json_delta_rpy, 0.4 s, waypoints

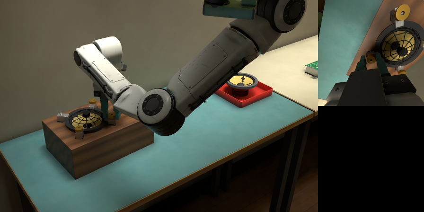R 794 -47 959, 0 0 -100, 100 10 0, 32. Base. Camera 329 967 1650, 25 -82 -51, -96 -29 0

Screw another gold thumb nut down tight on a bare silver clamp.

{"arm": {"position": {"x": -0.4, "y": -0.7, "z": -0.4}, "rotation": {"roll": 0.0, "pitch": 0.1, "yaw": 6.5}, "grip": 0.17}, "base": {"forward": 0.0, "left": 0.1, "turn_left": 0.0}}
